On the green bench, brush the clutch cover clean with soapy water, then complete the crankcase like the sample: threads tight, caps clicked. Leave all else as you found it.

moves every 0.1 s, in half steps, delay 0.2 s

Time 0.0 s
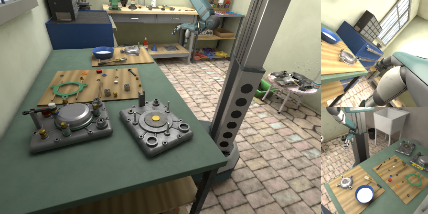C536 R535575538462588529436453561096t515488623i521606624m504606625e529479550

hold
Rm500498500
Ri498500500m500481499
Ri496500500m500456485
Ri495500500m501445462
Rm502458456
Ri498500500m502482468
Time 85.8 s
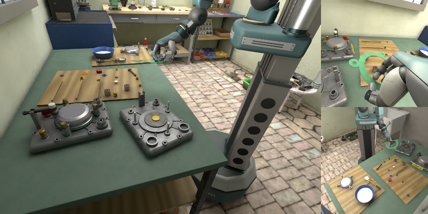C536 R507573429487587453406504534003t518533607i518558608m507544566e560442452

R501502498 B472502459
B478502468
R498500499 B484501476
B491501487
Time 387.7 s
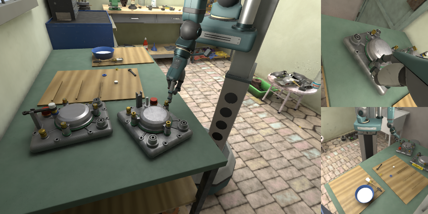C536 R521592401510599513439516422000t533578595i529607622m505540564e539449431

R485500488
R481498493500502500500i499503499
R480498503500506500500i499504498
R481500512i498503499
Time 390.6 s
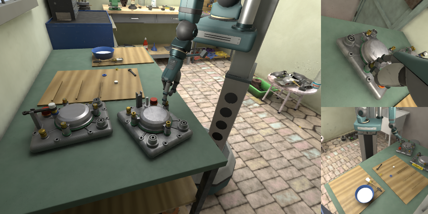C536 R516592399510599512437515424000t533578595i529613620m505540564e538449431

R517500512i501496501
R519500505500496500500
R518498496
R519500490500494500500
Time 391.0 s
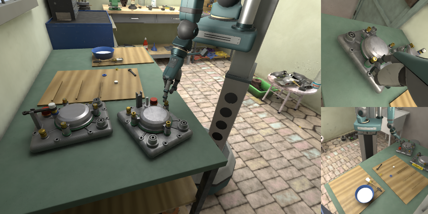C536 R518592403510599512436515425000t533578595i527610621m505540564e538449432

R512500483500494500500i503499501
R506500479500494500500i502499501
R497500480i502501500
R490500481
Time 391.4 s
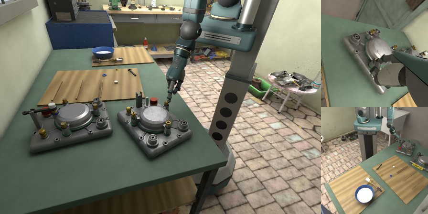C536 R521592402509599512438515423000t533578595i528607622m505540564e539449431

R486498486500502500500i500502499
R483498494i499503499
R480498501500504500500
R481500510500506500500i498504498
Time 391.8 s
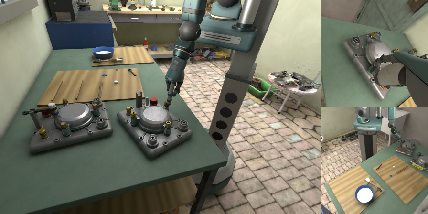C536 R520592398510599512439516422000t533578595i531607622m505540564e539449430

R486500521500506500500i497502499
R495500526500506500500i496500500
R505500523
R512500521
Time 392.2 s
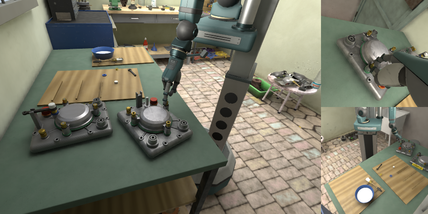C536 R516592399510599512437516424000t533578595i530613620m505540564e538449431

R516500514500498500500i500496502
R519500507i501496502
R518500496500496500500i501496501
R517500489500494500500
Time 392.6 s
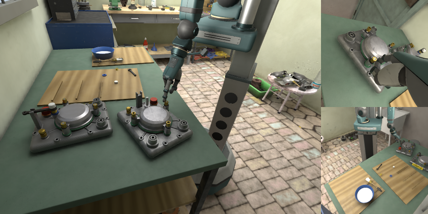C536 R518592403510599512436515425000t533578595i527612621m505540564e538449432

R513500481500492500500
R506500479i502501500
R497500480i502503500
R490500481i502505499
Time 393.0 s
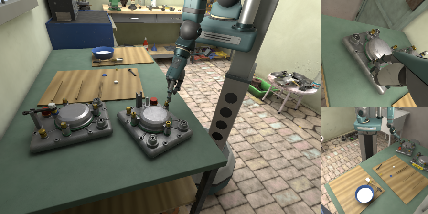C536 R521592402509599512439515423000t533578595i527607622m505540564e539449431

R484500486i501505498
R479498493500502500500i499503499
R478498501500506500500i499504498
R481498510i498505498
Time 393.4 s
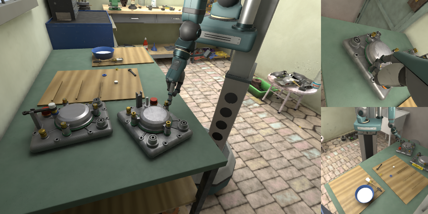C536 R520592398509599512440516422000t533578595i530607623m505540564e539449430

R486500521500506500500i497503499
R493500525500506500500i496500500
R502500524
R510500519i499497501
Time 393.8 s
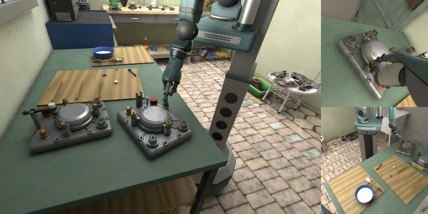C536 R517592399510599512437516424000t533578595i530614620m505540564e538449431

R517500512i500496501
R519500507500496500500i501496501
R518500496i502497501
R517500489500494500500i502497501
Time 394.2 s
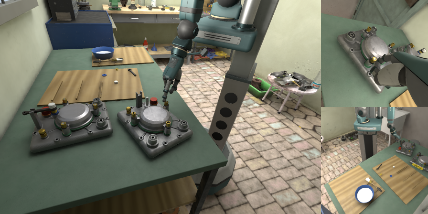C536 R518592403510599512436516425000t533578595i526612620m505540564e538449432

R513500481500494500500i503499501
R506500479500494500500i501499501
R497500480i502500500
R490500481i502504499
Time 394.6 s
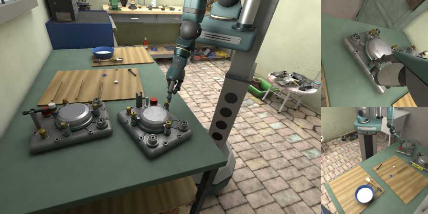C536 R521592402510599512438515423000t533578595i528607622m505540564e539449431

R483500488500502500500
R481498495i500504499
R480498501500504500500i498504499
R483500511500506500500
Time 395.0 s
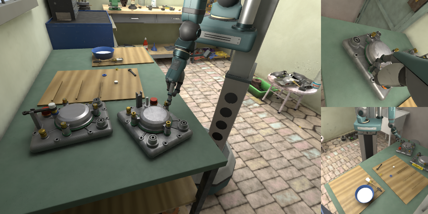C536 R520592398510599512439516422000t533578595i531608622m505540564e539449430

R489500519500506500500i497500500
R496500524500506500500
R502500529i498497501
R505500527500504500500i499497501
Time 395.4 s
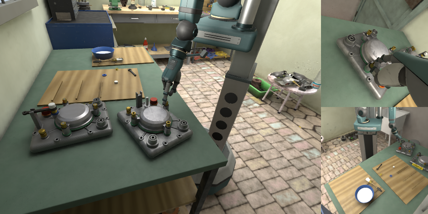C536 R516592399510599512437516424000t533578595i530614620m505540564e538449431

R504500518i500498501
Ri501498500
hold
Ri501499500
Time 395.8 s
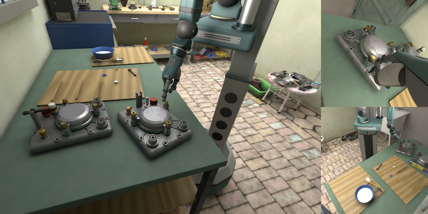C536 R517592404510599512435516426000t533578595i528611621m505540564e537449433

R502498501
R514498503500498500500
R525500502500494500500
R529500496500492500500
R524500485500492500500
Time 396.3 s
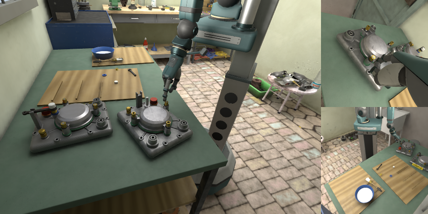C536 R518592405510599512435516425000t533578595i529610621m505540564e537448433

R514500473500492500500
R503500467500494500500
R491500467
R480500474
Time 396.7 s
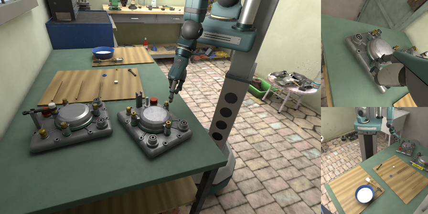C536 R522592402509599512440516422000t533578595i529610621m505540564e540449431

R482500491500504500500
R487500506
R493500512500504500500
R494500511500504500500
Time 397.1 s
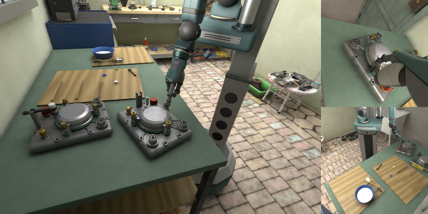C536 R519592397509599513440516422000t533578595i529610621m505540564e540449430

R492500510
R491498512500504500500i497498501
R490498511
R490500511
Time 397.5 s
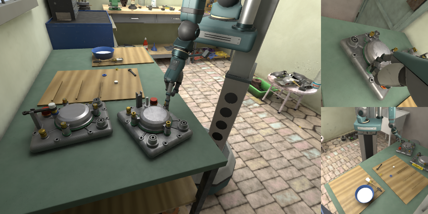C536 R519592398510599512439516423000t533578595i532612620m505540564e539449430

Ri495495502
Ri494494503
hold
R500500506500502500500i496492503
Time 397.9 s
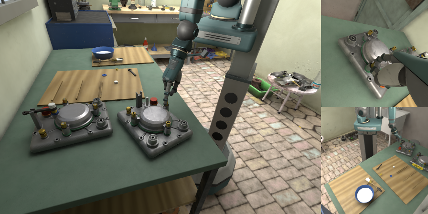C536 R517592399510599512438516423000t533578595i531615619m505540564e538449431

Ri497491504
R501500504i498490504
R497500501i499490504
R496500499i500491503
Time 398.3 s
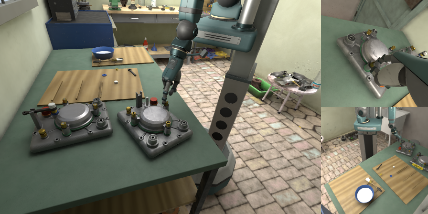C536 R517592399510599512437515424000t533578595i527614620m505540564e538449431

R496502494
R495500492500500500500i501494501
R494500494
R494500498500502500500i502498501
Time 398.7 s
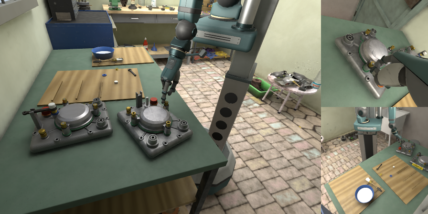C536 R516592399510599512437515424000t533578595i525606623m505540564e538449431

R496500511500504500500i503499500
R499498521500504500500i503500500
R504498525i502507498
R508500524500502500500i501508498
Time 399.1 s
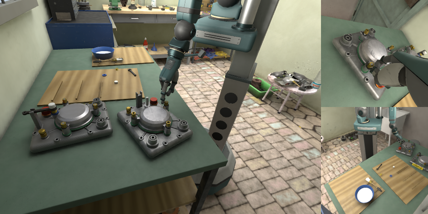C536 R514592399510599512436516425000t533578595i527602624m505540564e537450432

R512502519
R515500512500500500500
hold
hold
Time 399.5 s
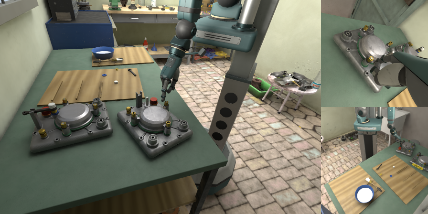C536 R516592404510599511434515426000t533578595i529609622m505540564e537449433

hold
R500486500
R500468500
R500442489500498500500
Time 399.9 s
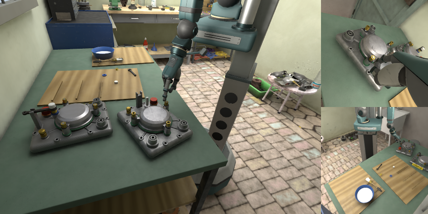C536 R517592404510599511435515426000t533578595i529609622m505540564e537449433

R499428474500494500500
R495444443500490500500
R494472415501486498500
R492494397501486498500
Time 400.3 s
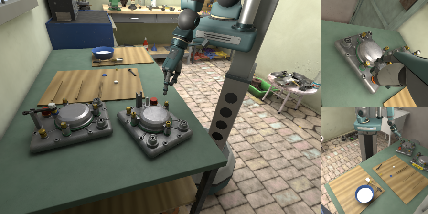C536 R517582402510599512436515425000t533578595i529609622m505540564e543441439

R494506400500486500500
R496522418500490500500
R499538438500492500500
R500550460
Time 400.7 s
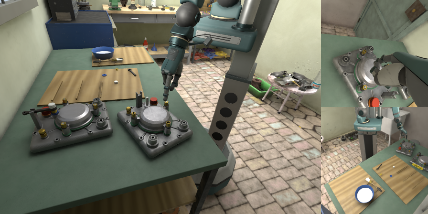C536 R515579383509599513444516419000t533578595i529609622m505540564e546443434

R501552479
R502546494497500501500
R502536501
R502520501
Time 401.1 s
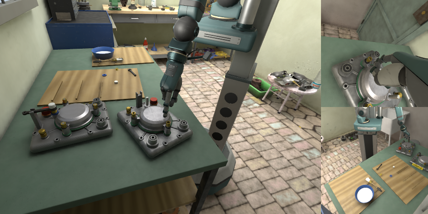C536 R514588374509599514447517417000t533578595i529609622m505540564e543452425

R500506500
hold
hold
R511498498500498500500
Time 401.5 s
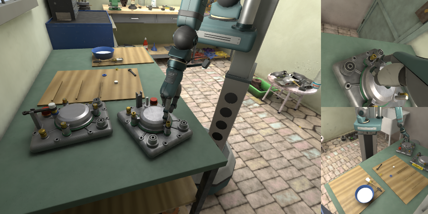C536 R515593374508599513447516417000t533578595i529609622m505540564e541455422

R521498495500494500500
R522498491500494500500
R519500490500496500500
R512500485500496500500i502502499
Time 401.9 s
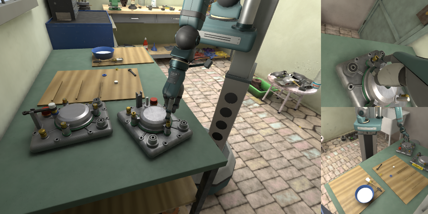C536 R517593373508599514449516416000t533578595i528609622m505540564e542455422

R507500481
R501500479500498500500
R492500480
R484498486i500506498
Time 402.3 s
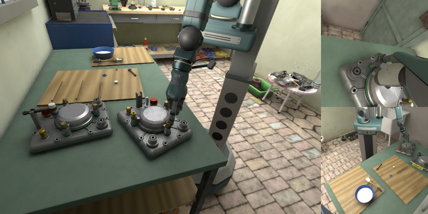C536 R519593371508599514451516415000t533578595i529605623m505540564e544455421

R480498491500502500500i499506497
R479498499500504500500i498507497
R480500508498506499500
R484500515498506499500i497502499
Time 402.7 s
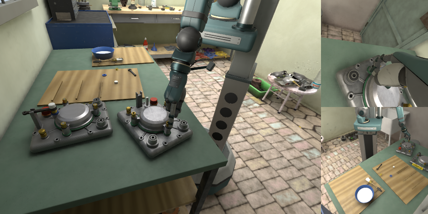C536 R517593368508599514451516414000t533578595i532610621m505540564e543457420

R491498520500504500500i497501500
R499498521500502500500i498498501
R508500520i499496502
R512500515i501497501
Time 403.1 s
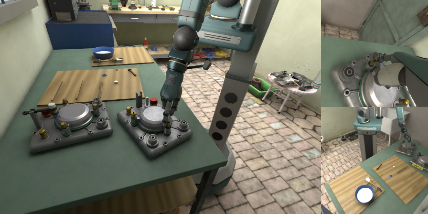C536 R515593370508599514448516416000t533578595i528616619m505540564e542456421

R516500508500498500500i501497501
R520500499500496500500i502497501
R518500492500494500500
R516500486i503498501
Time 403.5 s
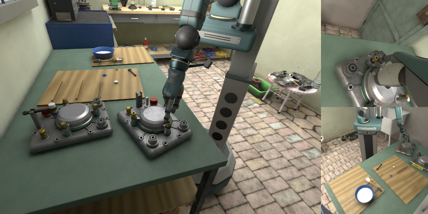C536 R517593373508599513448516416000t533578595i525612620m505540564e542455422

R514500479i505498501
R507502475502496501500
R496500475i505503499
R488500481i505505499
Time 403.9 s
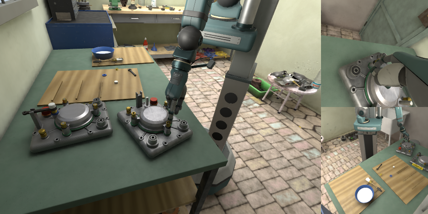C536 R519593371508599513450516415000t533578595i526604623m505540564e543455421

R481498487500502500500i504510497
R478498496500504500500i502509497
R481498506498506499500i500506498
R484500515i498504498
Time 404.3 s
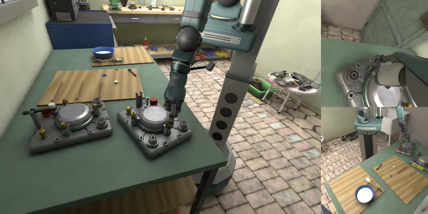C536 R517593368508599514451516415000t533578595i534607622m505540564e543457420

R489500519500504500500
R496500522i496499501
R507500522i495496502
R515500518500500500500i495494503
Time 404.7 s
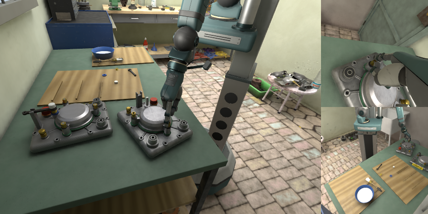C536 R515593370508599514448516416000t533578595i534617618m505540564e542456421

R519500513500498500500i496493504
R520500503500496500500i499491504
R520500492i500493503
R516500485500494500500i501494502
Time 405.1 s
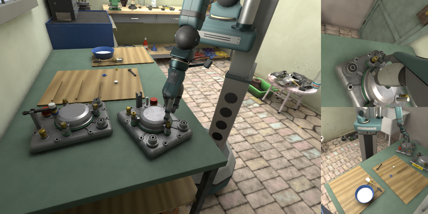C536 R517592373508599513448516416000t533578595i526614620m505540564e542455422

R512502479
R502500477i503499500
R493500478i503503498
R487498483500500500500i504506498
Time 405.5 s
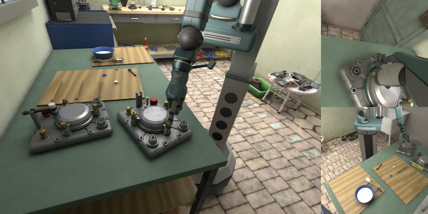C536 R519593371508599514450516415000t533578595i525603624m505540564e544455421

R483498489500502500500i503508497
R478498496500504500500i501509497
R477500505i500510497
R478498513498506499500i499510497
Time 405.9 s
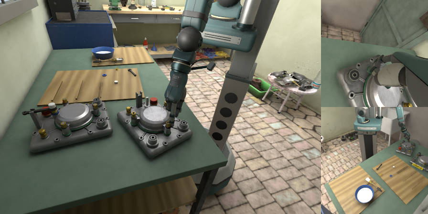C536 R518593368508599514451516415000t533578595i532601624m505540564e543457420

R481498519i496511497
R486498522498506499500i493509497
R491498524i491507498
R501496520i491504499
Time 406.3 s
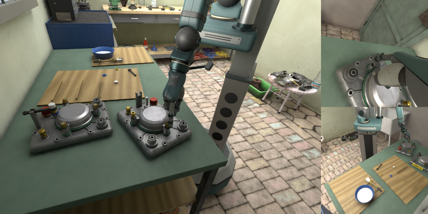C536 R516593370508599514450516415000t533578595i537611620m505540564e543456421

R506496513498502499500i491502500
R507498505498500499500i491499501
R507500498500498500500i491496502
R505500493i492495503
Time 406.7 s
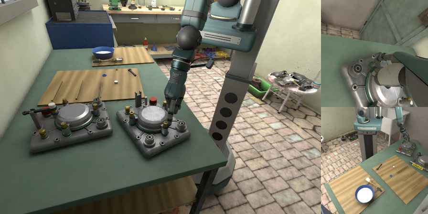C536 R518593372508599514450516415000t533578595i532617618m505540564e543455421

R502500488500500500500i494494503
R495500483i498496502
R492500482i500499500
R486500486i501501500
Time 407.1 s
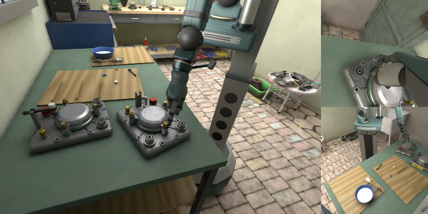C536 R519593370508599514451516414000t533578595i523611621m505540564e544455421

R482498491500502500500i502502499
R479498499500504500500i502503499
R480500508498506499500i502502499
R482500515i501504498
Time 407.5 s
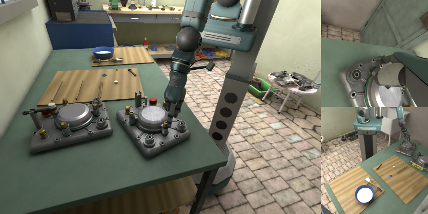C536 R517593368508599514451516415000t533578595i527606623m505540564e543457420

R486498521500504500500i498504498
R488498528500506500500i498504498
R488498534i496503499
R486498527i494502500
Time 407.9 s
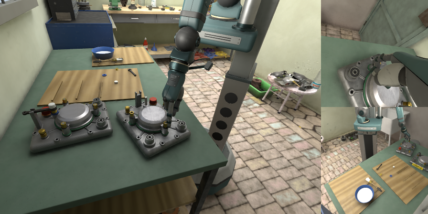C536 R516593370508599514450516415000t533578595i535610621m505540564e542456421

R486498516498506499500i491502500
Ri490501500
Ri493501500
R497498503i497500501
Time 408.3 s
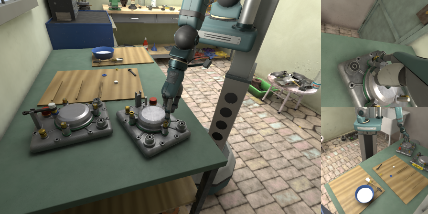C536 R515593374508599514448516416000t533578595i530610621m505540564e542455422

R499490502i501499501
R499482502i503498501
R499474502
R500468500
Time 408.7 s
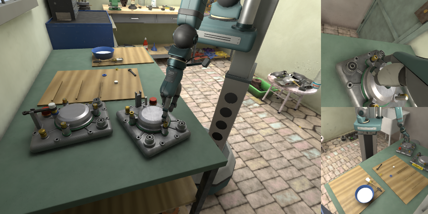C536 R514591374509599513447516417000t533578595i527611621m505540564e541455423

R500470500
R500476500
hold
R500496500
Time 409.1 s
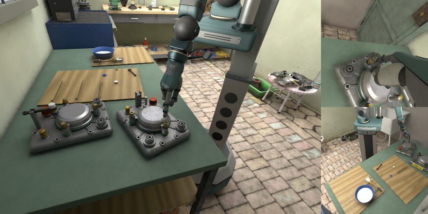C536 R514586374508599513447516417000t533578595i529610622m505540564e543451426

R500498500
hold
R500500500
R494506500
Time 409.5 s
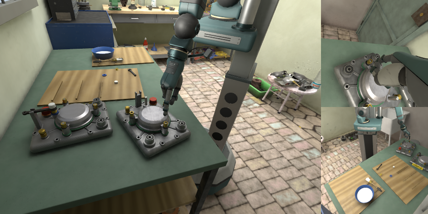C536 R515584374509599513447516417000t533578595i529610622m505540564e544450427

R487512500500502500500
R490524498
R494534500
R497534501
